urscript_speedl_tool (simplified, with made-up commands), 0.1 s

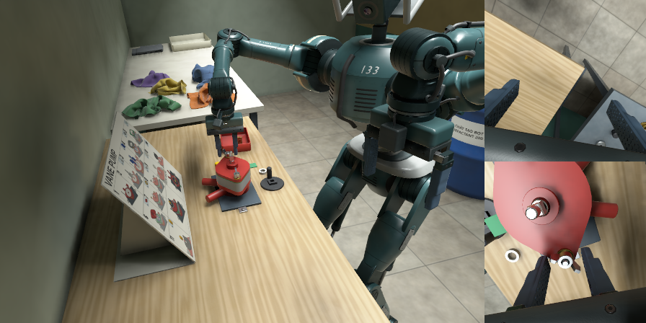R -86 519 982, 0 100 1, -100 0 -10, 40. L 232 335 483, 0 100 0, 50 0 -86, 110. Base. Camera 624, -4 49 87, 100 8 0

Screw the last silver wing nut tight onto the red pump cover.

right: speedl(in_tool([0.000, 0.000, 0.000, 0.00, 0.00, -0.44]), a=5)
right: rq_move(163)
left: speedl(in_tool([0.000, 0.000, 0.000, 0.00, 0.00, 0.00]), a=5)
left: rq_move(0)
set_base([0.000, 0.000, 0.00])
